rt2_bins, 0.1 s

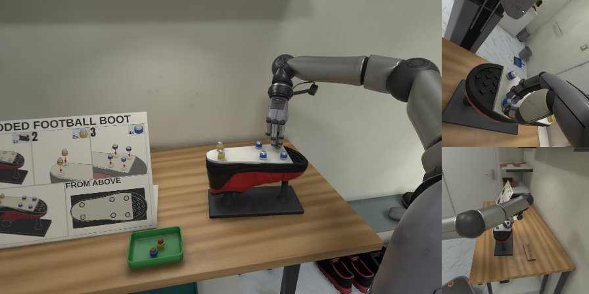R 464 -261 183, 0 0 -100, -45 89 0, 11, tips 13 27 104, 20 51 105, 5 51 105, -9 34 52. Base. Camera 101 304 510, 64 -61 -47, -70 -72 0

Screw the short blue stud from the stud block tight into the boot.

0 128 128 128 128 129 90 255 128 128 128 128 128 128 128 128 128 128 128 127 128 128 128
